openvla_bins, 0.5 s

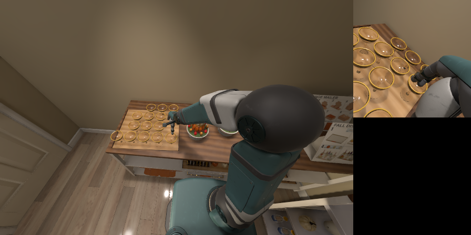R -36 47 735, -17 66 73, -21 -75 63, 96, tips 16 -10 123, 21 102 126, 4 104 125. Base. Camera 858, 0 -64 -77

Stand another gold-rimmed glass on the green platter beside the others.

128 180 190 128 128 128 255 128 128 128 128 128 128 128 128 128 128 128 128
